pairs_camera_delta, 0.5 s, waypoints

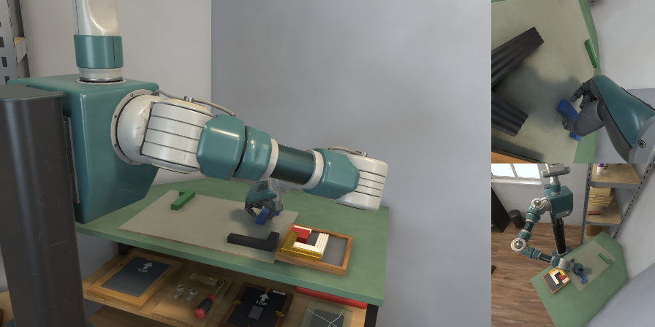R 48 156 1210, 13 70 71, -94 -13 31, 21, tips 15 21 124, 16 72 125, 6 43 74, -10 41 66, -21 39 59. Base. Camera 1428, 3 -94 -33

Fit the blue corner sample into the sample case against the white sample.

position x=+0 y=+8 z=+2 rotation rx=+0.2 ry=-0.1 rz=+0.4 grip=-12 thumb thumb_x=+0 thumb_y=+9 thumb_z=+0 index index_x=+0 index_y=-7 index_z=+0 middle middle_x=+0 middle_y=+0 middle_z=+0 ring ring_x=+0 ring_y=+0 ring_z=-1 little little_x=+0 little_y=+0 little_z=+0 | base forward=-1 left=+0 turn_left=+0.0
